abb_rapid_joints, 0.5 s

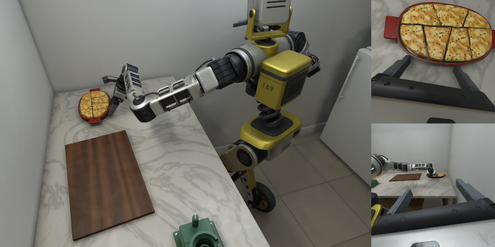R joints -10 48 35 134 -52 66 -50, 314 -200 289, 31 95 -7, 94 -30 17, 110. L joints 46 57 -49 89 -144 86 81, 516 452 19, 29 44 -85, 83 -55 0, 109. Torso joints 356. Base. Camera -505 843 760, 59 -50 -64, -64 -77 0
T_ROB_R: MoveAbsJ [-9.5,47.8,35.0,134.4,-51.5,66.1,-50.5], vmax, fine, tool0;
T_ROB_R: g_MoveTo 110.0;
T_ROB_L: MoveAbsJ [45.8,56.6,-48.9,89.5,-143.7,86.5,81.1], vmax, fine, tool0;
T_ROB_L: g_MoveTo 109.1;
Set_torso [355.5];
Set_base [0.0,0.0,0.0];

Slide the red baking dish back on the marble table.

T_ROB_R: MoveAbsJ [-9.5,47.9,34.9,134.4,-51.5,66.0,-50.5], vmax, fine, tool0;
T_ROB_L: MoveAbsJ [53.0,50.2,-48.6,68.0,-146.1,82.8,75.8], vmax, fine, tool0;
T_ROB_L: g_MoveTo 108.8;
